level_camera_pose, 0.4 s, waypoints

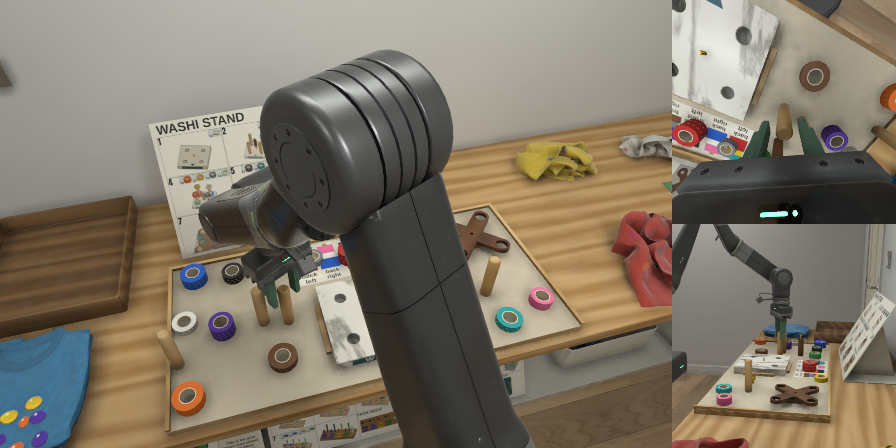R -116 639 511, 0 100 0, -72 0 -70, 40. Base. Camera 741, -2 68 73, 100 3 0
R471660378500600500428500430040 B500500500

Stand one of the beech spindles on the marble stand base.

R471662378500600500428500430040
